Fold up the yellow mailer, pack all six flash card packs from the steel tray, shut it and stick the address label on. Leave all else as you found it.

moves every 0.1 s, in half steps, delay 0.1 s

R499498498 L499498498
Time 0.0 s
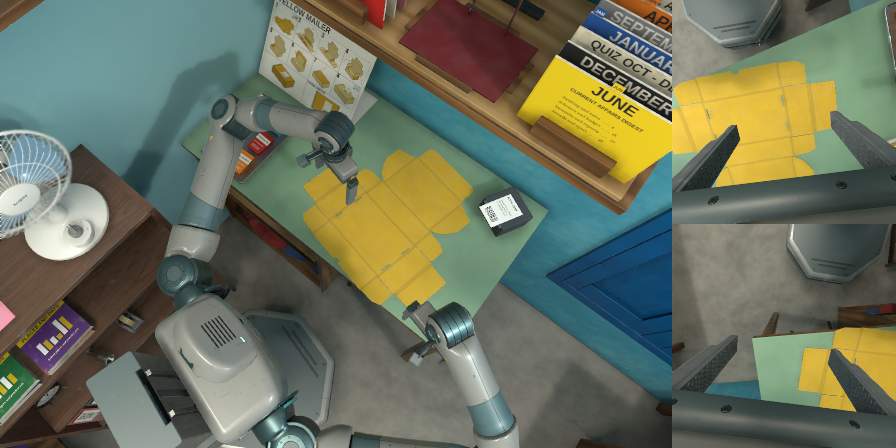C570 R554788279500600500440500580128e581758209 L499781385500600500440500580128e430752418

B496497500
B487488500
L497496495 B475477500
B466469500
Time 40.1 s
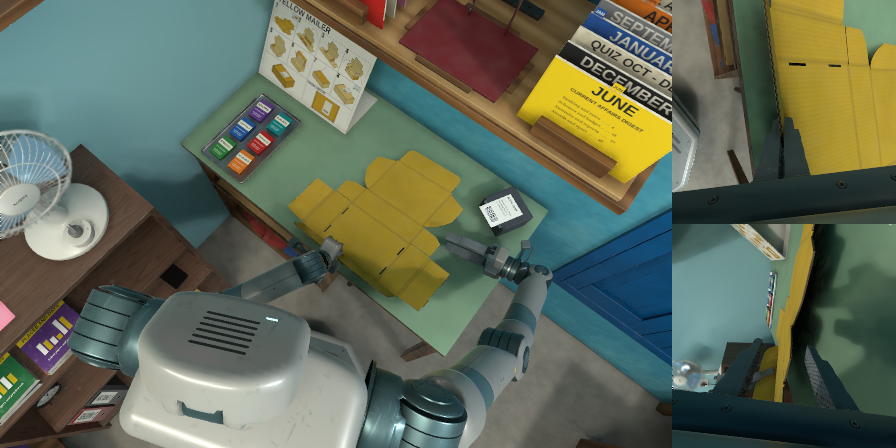C570 R583819355417523551518597485060e590756268 L501831350528587540550451572003e405780287

R497498499
hold
hold
hold
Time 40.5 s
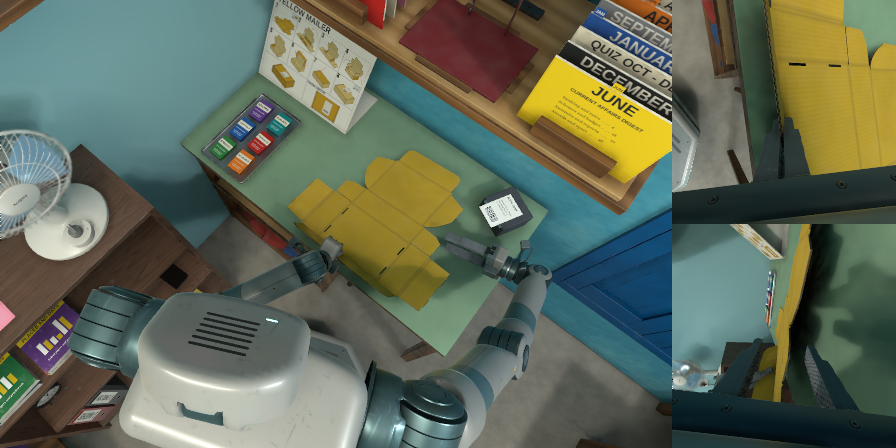C570 R583819355417524551518597484060e590756268 L501831349528587540550451572003e405780287

hold
R464506518
R434514537
R404522554
R397524558500500500470
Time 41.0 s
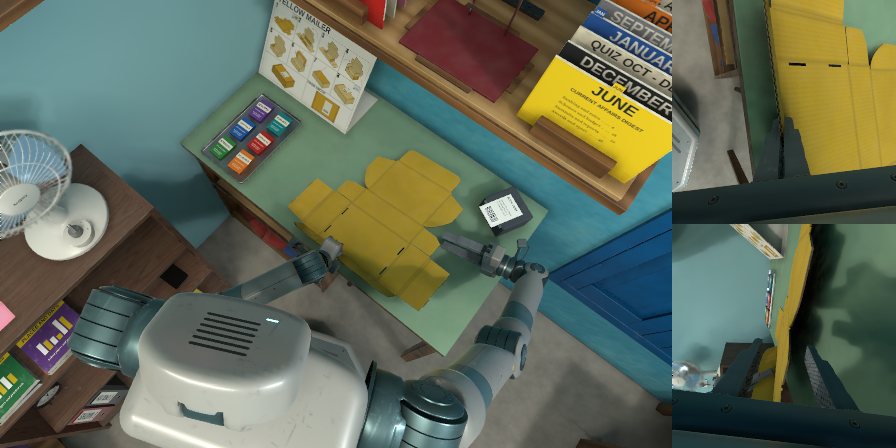C570 R579820357417524551518597484060e588757269 L501831349528587540550451572003e405780287

R399526557
R409522550
R434516537 L499498498
R459508521
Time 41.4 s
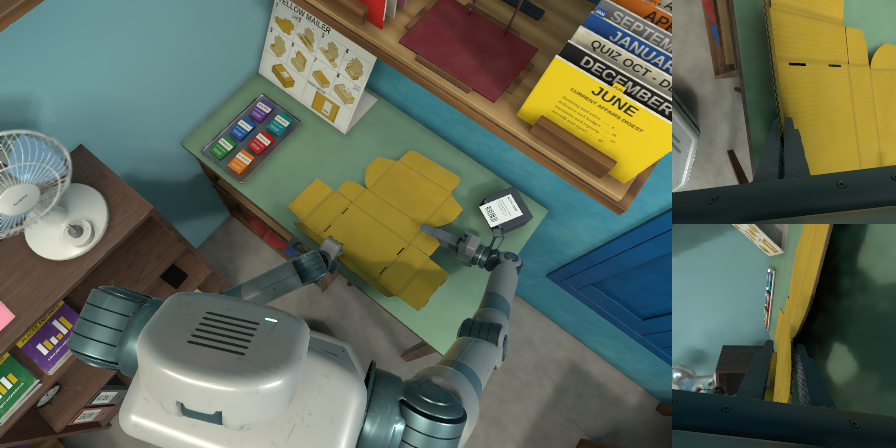C570 R564824366417523550518597484030e580760274 L501831349528587540550451572003e405780287

hold
hold
hold
R497498499500500500470
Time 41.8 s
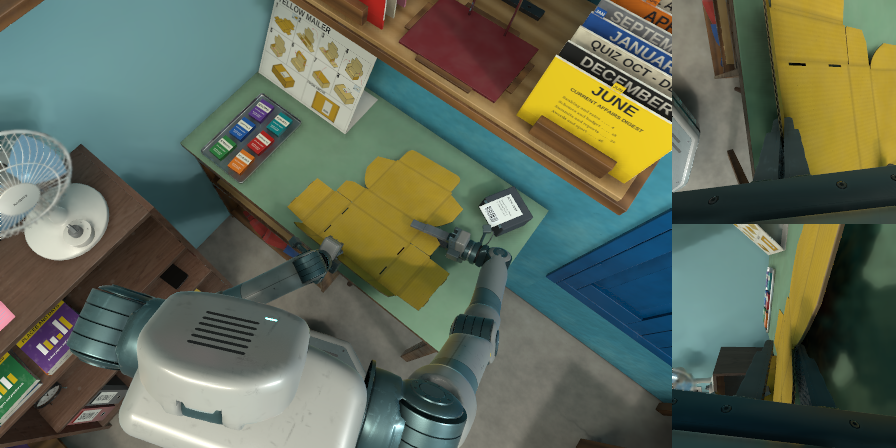C570 R559826369417523551518597484030e577761276 L501831350528587540550451572003e405780287

hold
R496498500 L497500499499498498500
hold
hold
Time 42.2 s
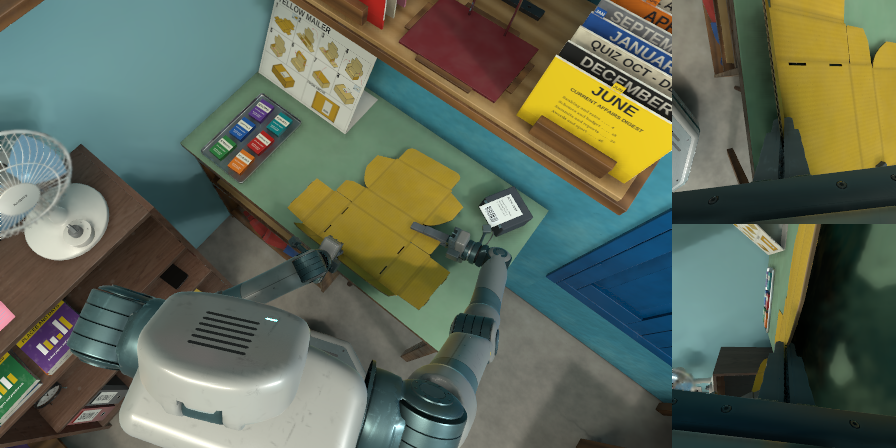C570 R559826369417523550518597484003e577761277 L501831349529587539549451572003e405780287

R496496498
hold
hold
hold
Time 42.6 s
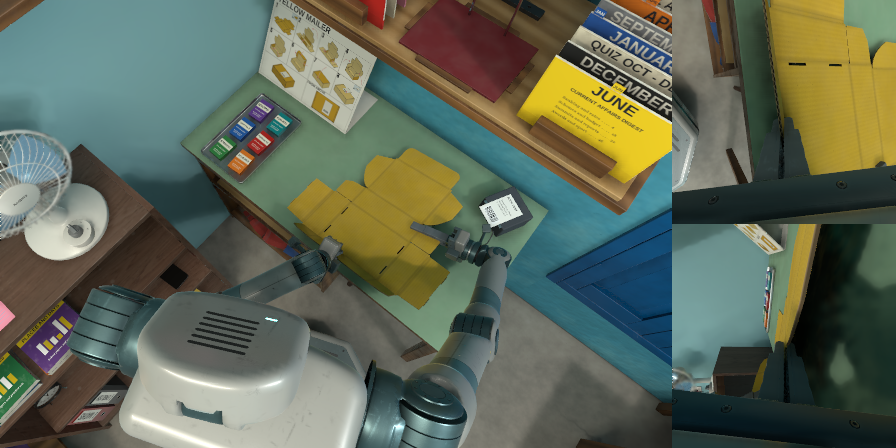C570 R559826369417523550518597484003e577761277 L501831349529587540549451572003e405780287

R494490499511496491500 L498500497
R493484500523494481500 L498500497498498501500
R492480498534490471500 L497500495
R492478498537488469500 L498500494497498499500
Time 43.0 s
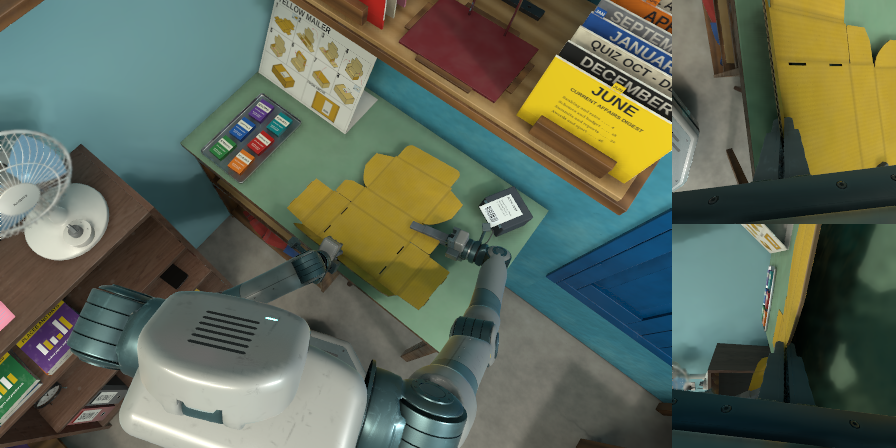C570 R558825369417525550524597491003e577762275 L501831349529587540549451572003e405780287

R491480496539488468500
R491480496541488467500e508510460 L498502497498498501500
R490480495544488468500
R489480493544488468500
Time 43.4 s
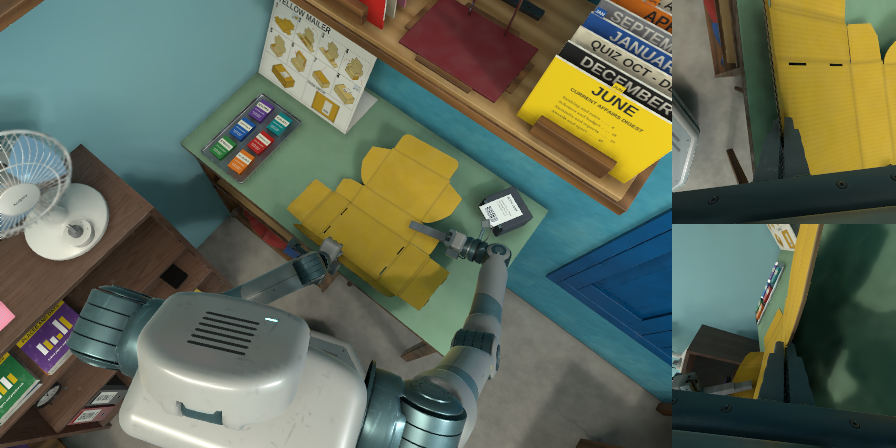C570 R557822369418529550540591512003e578764268 L501832349528587540549451572003e405781287

R487482491544488468500 L499500498
R487482491541488467500 L499500498
R486484490541490467500 L499502498500498500500
R486482490542488469500
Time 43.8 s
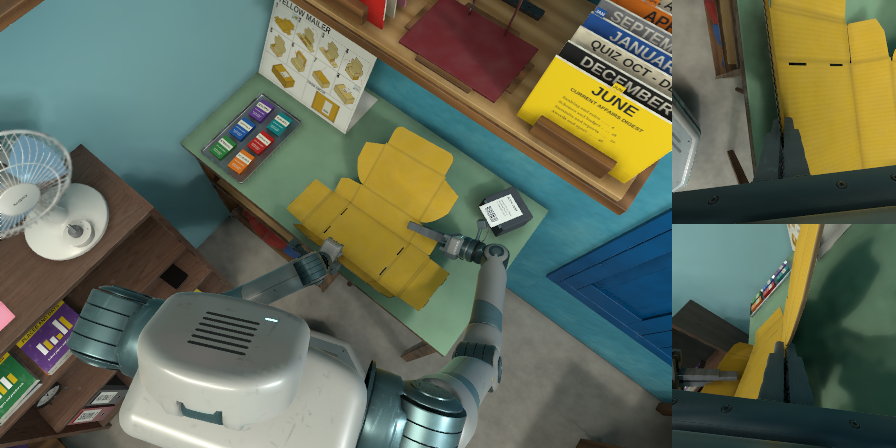C570 R556819368421533551553578533003e578766261 L501832349527587540549451572003e405781287

R486486485544488468500
R484486486544488468500 L499500498
R485490484542488469500 L499502498498498501500
R485490484542488469500
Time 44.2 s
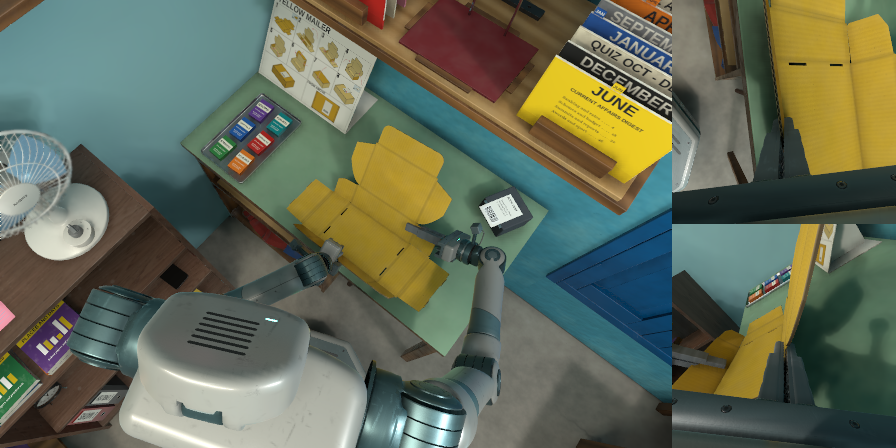C570 R554818366424535554563558552003e578768254 L501832349527587541549451572003e406781286

R485492484542488469500 L500502500
R486494485542488469500 L500502500500498500500
R486494485542488469500 L503502501500496500500
R486494485542488469500 L503502501
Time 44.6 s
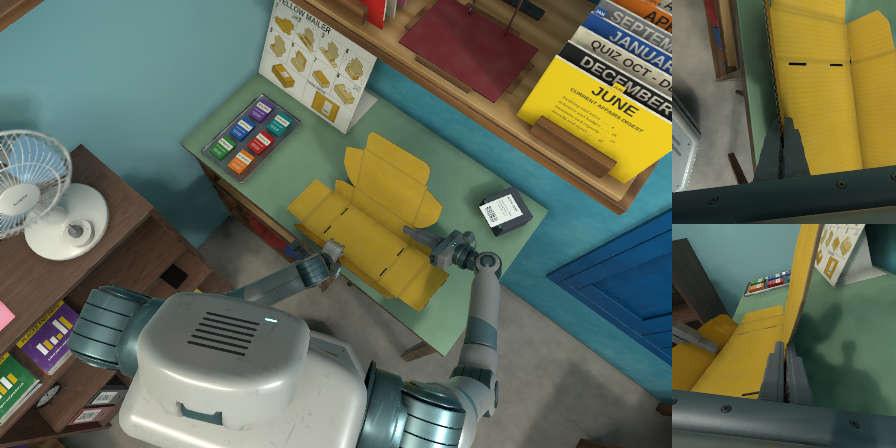C570 R552817364427537557568534565003e576770248 L501833349526587542550451572003e406781286

R485494488542486469500 L503500501
R485496488542486469500 L504500502
R485496488542486469500 L502498503497496499500
R487498487542486469500 L504500502
